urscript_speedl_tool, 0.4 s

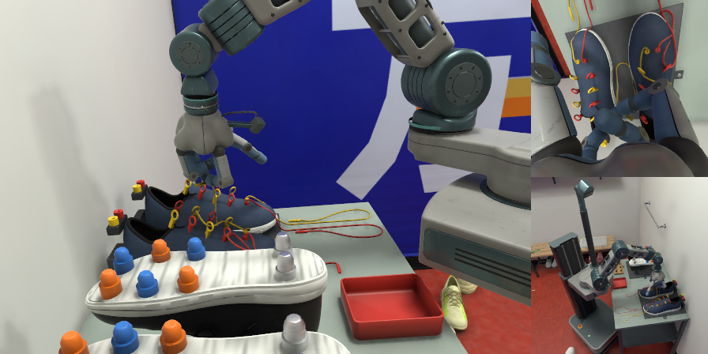R -127 282 733, -5 98 20, -80 8 -60, 84, tips 0 -126 136, 7 0 132, 0 -23 99, -7 0 132. Base. Camera 433, -2 34 94, 100 7 0

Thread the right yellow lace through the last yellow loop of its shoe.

speedl(in_tool([0.062, 0.071, 0.036, -0.05, -0.02, -0.13]), a=5)
rq_move(122)
set_thumb([0.000, 0.000, 0.000])
set_index([0.000, 0.000, 0.000])
set_middle([0.000, 0.000, 0.000])
set_ring([0.000, 0.000, 0.000])
set_base([0.000, 0.000, 0.000])
